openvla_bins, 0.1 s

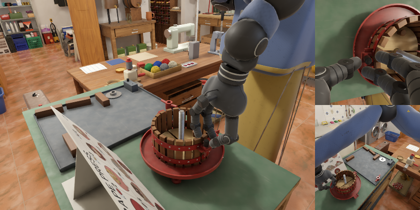R 139 83 557, -11 79 61, -52 -57 64, 11, tips 0 -22 177, 15 23 178, -15 0 173. Base. Camera 520, -4 -87 -49

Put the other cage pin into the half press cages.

128 121 124 128 128 128 19 128 128 128 128 127 128 128 128 128 128 128 128
